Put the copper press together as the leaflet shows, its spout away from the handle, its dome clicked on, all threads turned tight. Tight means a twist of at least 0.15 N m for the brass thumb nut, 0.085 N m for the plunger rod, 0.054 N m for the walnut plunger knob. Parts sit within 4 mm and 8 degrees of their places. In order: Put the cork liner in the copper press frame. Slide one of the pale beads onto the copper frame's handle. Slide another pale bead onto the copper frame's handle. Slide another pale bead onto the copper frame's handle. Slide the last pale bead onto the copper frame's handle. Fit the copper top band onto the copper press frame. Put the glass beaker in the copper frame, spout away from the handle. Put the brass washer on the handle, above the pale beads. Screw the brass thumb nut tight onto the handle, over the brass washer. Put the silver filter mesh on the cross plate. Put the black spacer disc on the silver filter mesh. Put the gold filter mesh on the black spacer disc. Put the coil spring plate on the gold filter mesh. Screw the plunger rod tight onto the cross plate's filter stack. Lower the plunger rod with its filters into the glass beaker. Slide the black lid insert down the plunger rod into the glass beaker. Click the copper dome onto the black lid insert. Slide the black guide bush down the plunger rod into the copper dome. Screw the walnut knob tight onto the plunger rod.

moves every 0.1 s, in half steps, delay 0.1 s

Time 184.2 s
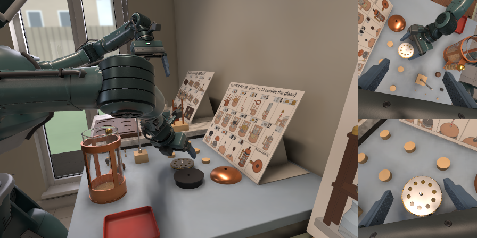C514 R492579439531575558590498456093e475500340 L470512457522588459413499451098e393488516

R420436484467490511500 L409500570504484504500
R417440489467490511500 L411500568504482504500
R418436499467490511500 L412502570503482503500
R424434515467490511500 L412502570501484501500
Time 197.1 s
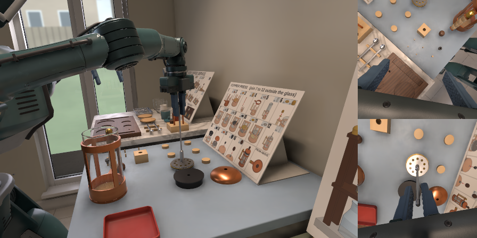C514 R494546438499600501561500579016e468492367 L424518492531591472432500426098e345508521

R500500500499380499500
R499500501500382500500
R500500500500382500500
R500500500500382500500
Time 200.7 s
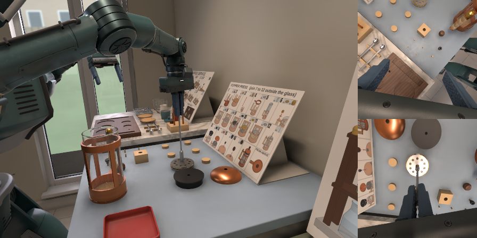C514 R494547438500600500405500468005e463482370 L424518492531591472432500426098e345508521

R500510500499612501511
R500510500500570500500
R497508500500526500500
hold
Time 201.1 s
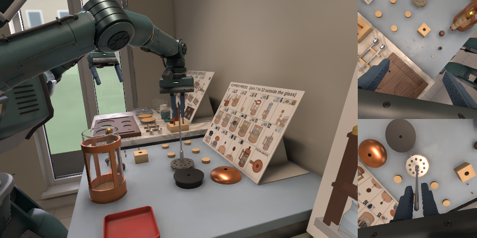C514 R494548438500600499401500510016e462481371 L424518492531591472432500426098e345508521

R500498500500492500500
R501496499500450500500
R501494499500406500500
R500496500500386500500
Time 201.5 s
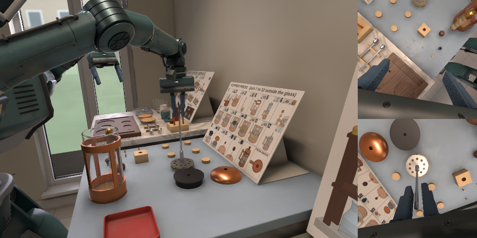C514 R494547438500600499403500474016e463482370 L424518492531591472432500426098e345508521

R500498500500382500500
R501500499500380500500
R501500499499380499500
R500500500499380499500
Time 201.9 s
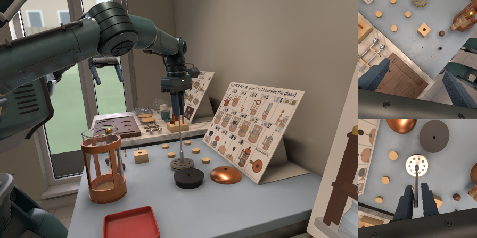C514 R494547438501600499471500404016e465485369 L424518492531591472432500426098e345508521

R500502500500380500500
R501500499500382500500
R501500499500382500500
R500500500500380500500
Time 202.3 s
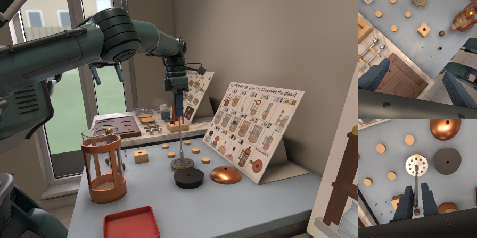C514 R494547438500600500546500411016e466488368 L424518492531591472432500426098e345508521

R501500501500380500500e500504497
R501500501501382499500
R501500501501382499500
R500502500500380500500
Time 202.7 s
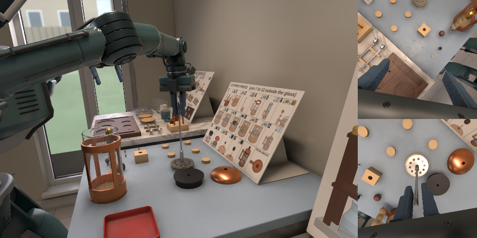C514 R494547438500600501600500492016e467489367 L424518492531591472432500426098e345508521

R500500500499380499500
R500500500499380499500
R499500501500380500500
R499500501500382500500
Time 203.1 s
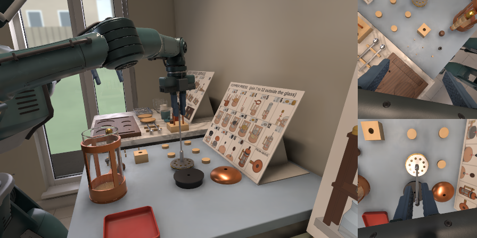C514 R494547438500600501576500565016e468492367 L424518492531591472432500426098e345508521

R500500500499382499500
R500502500500380500500
R500502500500380500500
R500500500500380500500
